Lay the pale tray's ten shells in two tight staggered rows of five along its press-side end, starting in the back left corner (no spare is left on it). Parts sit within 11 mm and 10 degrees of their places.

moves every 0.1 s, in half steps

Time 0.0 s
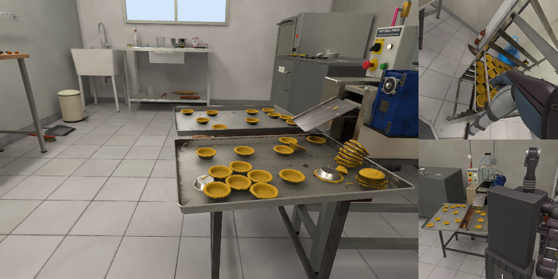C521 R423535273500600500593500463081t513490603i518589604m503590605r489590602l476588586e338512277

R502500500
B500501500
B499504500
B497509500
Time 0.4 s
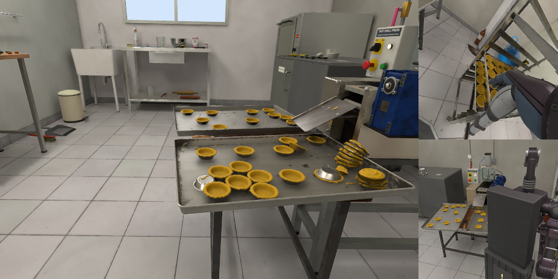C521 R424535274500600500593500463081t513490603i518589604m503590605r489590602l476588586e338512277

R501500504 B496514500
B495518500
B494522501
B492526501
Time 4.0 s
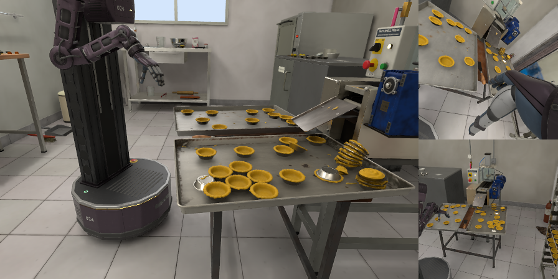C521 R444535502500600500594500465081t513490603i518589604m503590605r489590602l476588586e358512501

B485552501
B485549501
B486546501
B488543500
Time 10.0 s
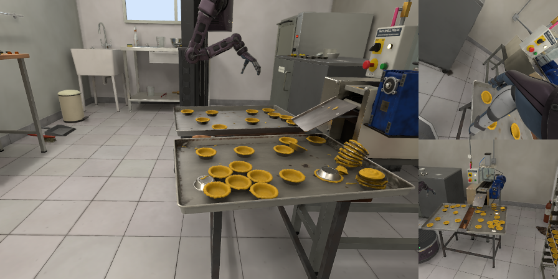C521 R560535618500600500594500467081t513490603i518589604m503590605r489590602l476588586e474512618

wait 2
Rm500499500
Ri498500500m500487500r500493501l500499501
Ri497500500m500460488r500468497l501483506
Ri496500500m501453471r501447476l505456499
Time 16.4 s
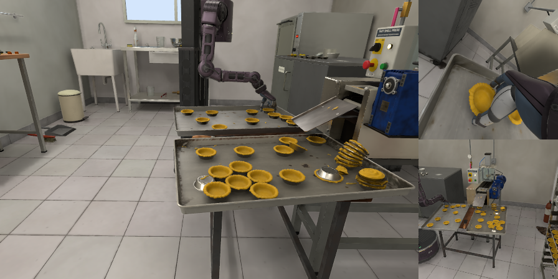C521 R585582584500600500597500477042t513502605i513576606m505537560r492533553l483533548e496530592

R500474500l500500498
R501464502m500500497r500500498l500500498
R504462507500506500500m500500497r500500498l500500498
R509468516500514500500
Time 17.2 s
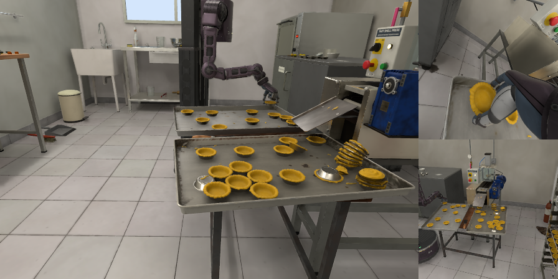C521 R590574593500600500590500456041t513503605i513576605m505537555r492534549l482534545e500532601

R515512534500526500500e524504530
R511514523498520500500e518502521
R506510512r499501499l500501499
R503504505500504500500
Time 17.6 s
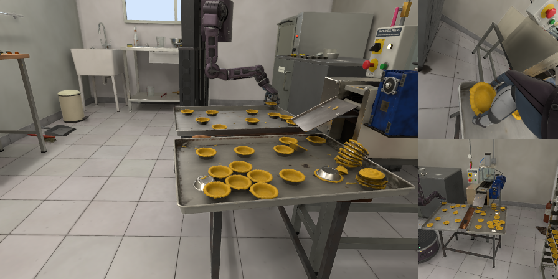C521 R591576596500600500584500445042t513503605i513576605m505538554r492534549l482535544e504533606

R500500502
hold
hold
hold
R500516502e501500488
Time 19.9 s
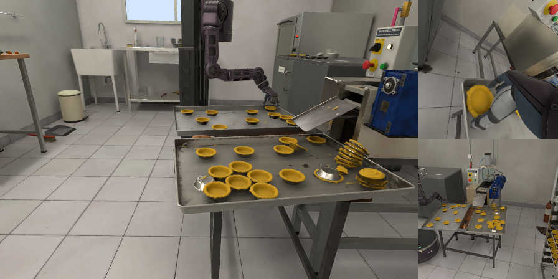C521 R591579596500600500583500445050t513497604i513582605m505537557r491534550l482534546e504532599

R499468469500482500500m500500504l501499503
R496478446500472500500m500500503r500500503
R495486423500466500500r500500502
R493494408500462500500l500500501
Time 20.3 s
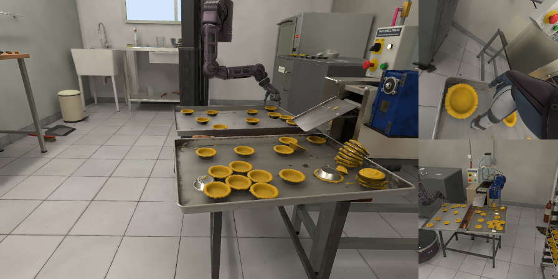C521 R590574586500600500592500460050t513497604i513582605m505537562r491534554l482533549e502528586

R494498402500462500500r500500501l500500501
R495502408500462500500
R494506419500464500500
R494512437500470500500
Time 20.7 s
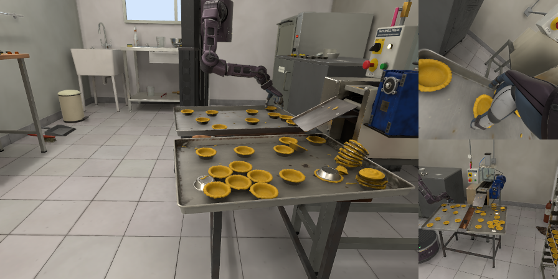C521 R589574567500600500599500486050t513497604i513582605m505537562r491534555l482533550e500517567

R497514458500476500500
R498508481500486500500
R499502496
hold
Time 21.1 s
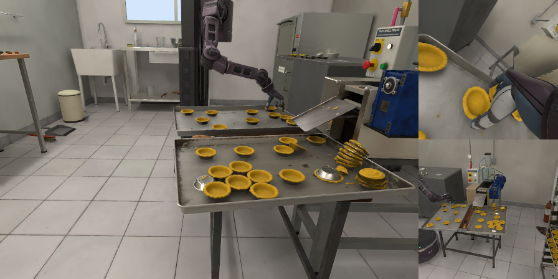C521 R589576561500600500600500498050t513497604i513582605m505537562r491534555l482533550e502513561

hold
R499518504t500497500i500503500
R499534506
R499534504
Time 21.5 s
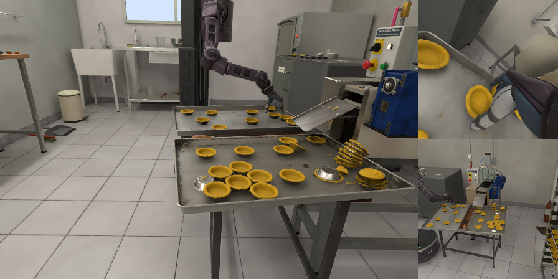C521 R588579562500600500600500497054t513494604i513585605m505537562r491534555l482533550e502514563

R500522502
R501512502
hold
hold
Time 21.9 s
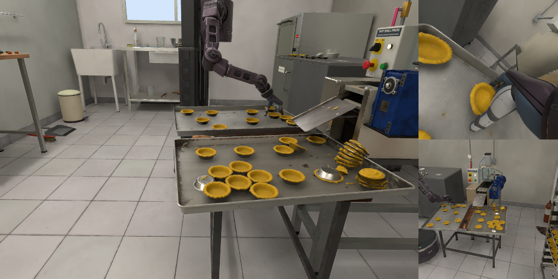C521 R589583562500600500600500497055t513493604i513585605m505537562r491534555l482533550e503515564

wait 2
Rt500506500i500495500
R500500500t500512500i500489500
Rt500512500i500489500
R500500502t500502500i500499500
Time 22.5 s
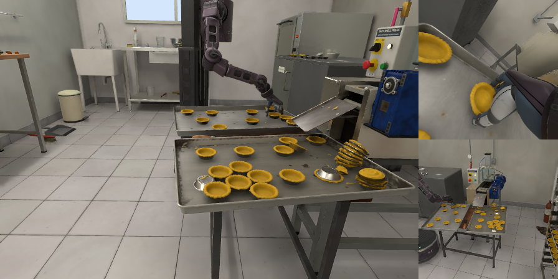C521 R589583562500600500600500497043t513502604i513577605m505537562r491534555l482533550e503515564

Rt500504501i500496501m500500498r500500498l500500499
R500498502t500505501i500495501m500500497l501500498
R500494500t500508500i500491500r500500497
R500486500m500500497l501500498
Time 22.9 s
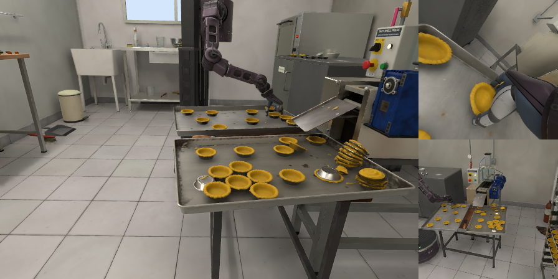C521 R589582562500600500600500497042t513502605i512576605m505537560r492534553l482533548e503515564

R500472502m500500497r500500498l500500498
R499462504i500494501r500500498
R502462509500508500500m500500497r500500498l500500498
R505468513500518500500
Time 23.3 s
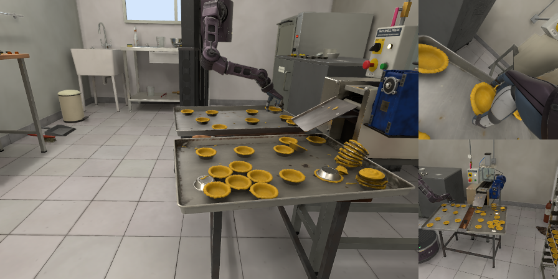C521 R589575562500600500600500494042t513502604i512577606m505537556r492533551l482533546e501514562

R509478523500528500500
R511486531500534500500m500501498r500501498l500501499
R512492536500538500500
R513498540500538500500
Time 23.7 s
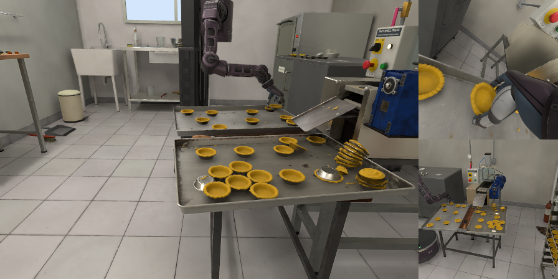C521 R591573568500600500595500470043t513502604i512577606m505538554r492534549l482534544e501520571

R513500540500538500500
R513502540500538500500
R512506538498538500500
R511510533498536500500
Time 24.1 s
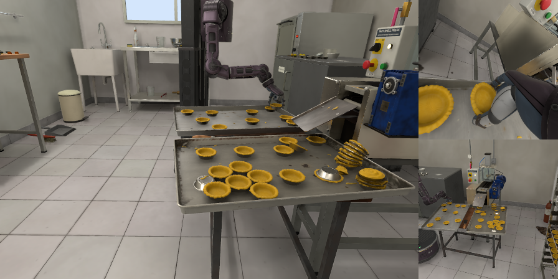C521 R593574576500600500584500446043t513502604i512577606m505538554r492534549l482534544e505527584

R508514527500532502500
R506514518500524502500
R504510509500514500500
hold
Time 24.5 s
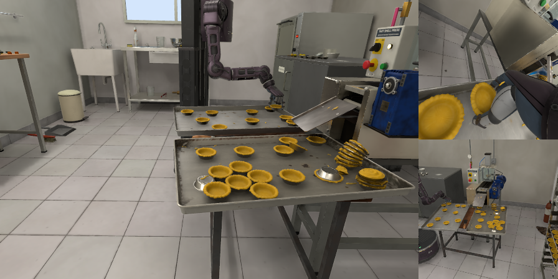C521 R594576579500600500575500434043t513502604i512577606m505538554r492534549l482534544e509530593

hold
hold
R501514504
R501528504e502500500
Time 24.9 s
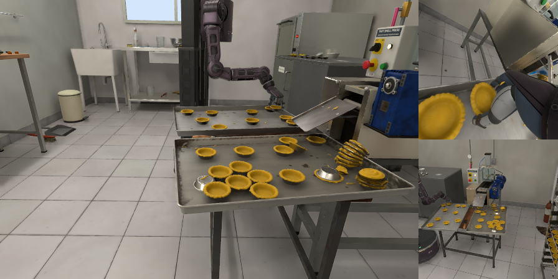C521 R594578579500600500575500434043t513502604i512577606m505538554r492534549l482534544e509530593

R501530504e504500501
R501522502e502500500
R500514502
R500508500
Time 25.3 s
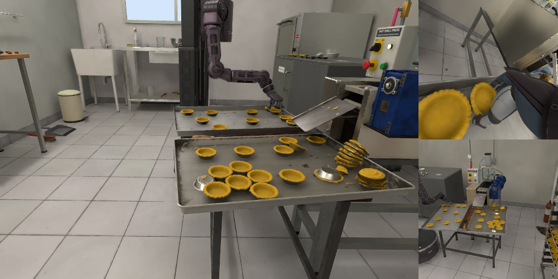C521 R594582579500600500575500434043t513502604i512577606m505538554r492534549l482534544e509530593

R500504500
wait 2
R500500502t500505500i501495500r500501500
R500502502t500502500i500498500
Rt500499500i500501500r500499500
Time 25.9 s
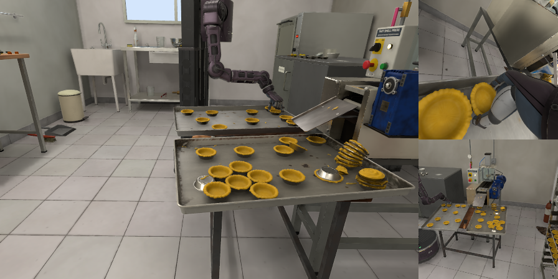C521 R595583579500600500575500434043t513502604i513577605m505538554r492535549l482534544e509530594

Rt500497500i499504500r500499500
R500494502t500496500i500504500
R500486502
R502474500t500497500m500499503r500500502l500500501
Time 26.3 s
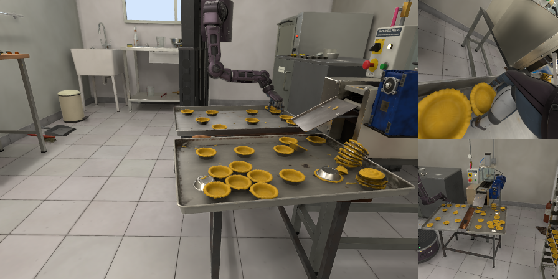C521 R594582580500600500575500434049t512498604i512581605m505538554r492534549l482534544e509530593

R502466499m500499506r500500503l500500503
R504462482498502500500i500501500m500499506r500499503
R507468461500504500500m500500505r500499503l500500503
R514478431500508500500m500500503r500500502
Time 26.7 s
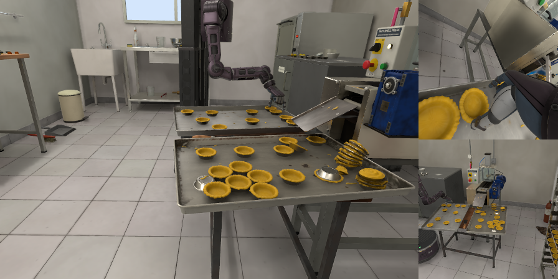C521 R595575576500600500574500433051t512496604i512582605m505536560r492533552l482534547e509530591

R520486406500510500500m500500502r500500502
R522498396500510502500r500501503l501499502
R521504400500508500500
R514510423498508500500
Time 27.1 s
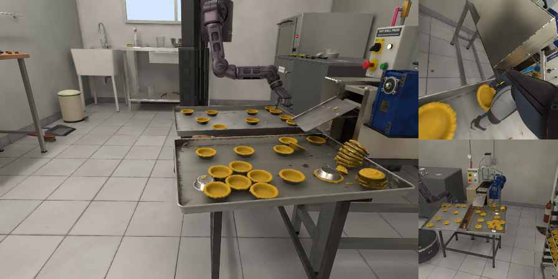C521 R599574556500600501570501428051t512496604i512582605m505536562r492534555l482533550e516526583

R507512450498506500500
R503508476
R502502492
hold
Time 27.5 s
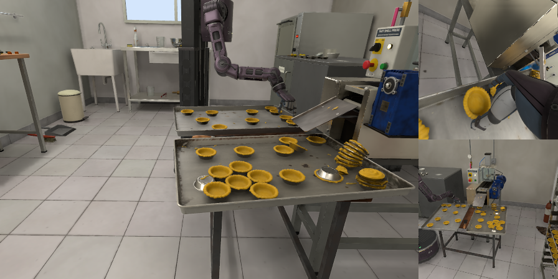C521 R601576549500600500568500426051t512496604i512582605m505536562r492534556l482533550e519524580

hold
R501518502t500498500i500503500
R502534500
R502534500
